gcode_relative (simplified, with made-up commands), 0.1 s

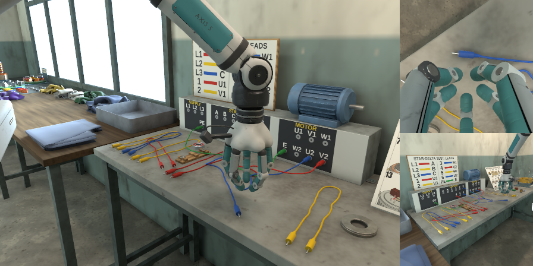R 649 -150 82, -1 0 -100, 93 38 -1, 28, tips 0 -22 146, 21 -7 146, 13 18 147, -13 18 146, -21 -7 147. Camera 290 -667 403, 40 86 -31, 91 -42 -1

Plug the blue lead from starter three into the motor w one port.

G91 G1 X-3.0 Y0.3 Z-5.9 A0.0 B0.0 C7.3 S27.8
